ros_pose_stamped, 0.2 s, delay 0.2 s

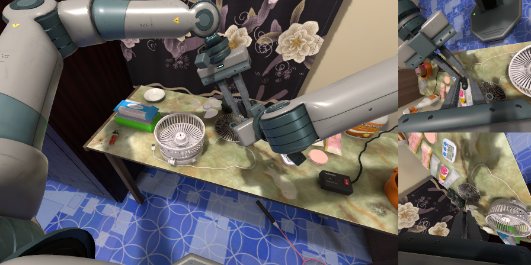R 555 2 221, 72 21 -67, -57 73 -39, 11. L 565 25 250, -7 -51 -86, -8 86 -50, 28. Base. Head 17 48. Camera 131 24 614, 63 20 -75, 30 -95 0
right_pose: {position: {x: 0.5550, y: 0.0019, z: 0.2213}, orientation: {x: -0.365, y: 0.837, z: -0.054, w: 0.404}}
right_gripper: {position: 0.0111}
left_pose: {position: {x: 0.5646, y: 0.0252, z: 0.2497}, orientation: {x: 0.031, y: -0.964, z: 0.262, w: 0.045}}
left_gripper: {position: 0.0276}
base: {forward: 0.0000, left: 0.0000, turn_left: 0.000}
head: {pan: 0.303, tilt: 0.840}

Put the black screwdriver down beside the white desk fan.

right_pose: {position: {x: 0.5522, y: 0.0048, z: 0.2171}, orientation: {x: -0.338, y: 0.851, z: -0.038, w: 0.399}}
right_gripper: {position: 0.0064}
left_pose: {position: {x: 0.5799, y: 0.0530, z: 0.2989}, orientation: {x: 0.160, y: -0.942, z: 0.283, w: 0.080}}
base: {forward: 0.0001, left: 0.0000, turn_left: 0.000}
